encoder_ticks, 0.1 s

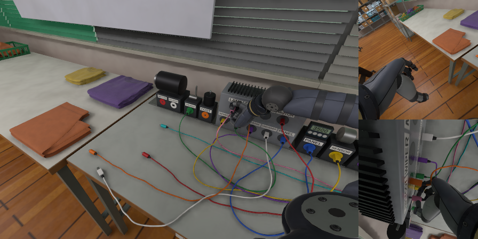R joints 53 105 -61 120 -106 44 27, 482 -503 926, 97 -3 -23, -24 -5 -97, 2, tips 15 34 107, 21 57 109, 7 45 63, -10 43 56, -22 42 51. L joints 111 87 -71 119 -91 91 -123, 429 382 1091, 9 -24 -97, -94 -34 -1, 51, tips 15 -2 124, 15 -92 125, 6 -43 74, -10 -40 66, -21 -39 59. Torso joints 577. Base. Head -31 38. Camera 123 -44 1302, 68 -41 -61, -51 -86 0
2653,3242,1354,3417,840,2551,2360,2,15,34,107,21,57,109,7,45,63,-10,43,56,-22,42,51,3316,3038,1238,3406,1009,3088,647,51,15,-2,124,15,-92,125,6,-43,74,-10,-40,66,-21,-39,59,577,0,0,2048,1695,2480

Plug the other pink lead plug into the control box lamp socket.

2652,3238,1358,3407,851,2554,2341,0,19,45,101,21,45,102,7,45,63,-10,43,56,-22,42,51,3316,3036,1238,3406,1008,3088,649,51,16,-1,124,15,-91,125,6,-43,75,-10,-40,66,-21,-39,60,578,0,0,2048,1696,2480
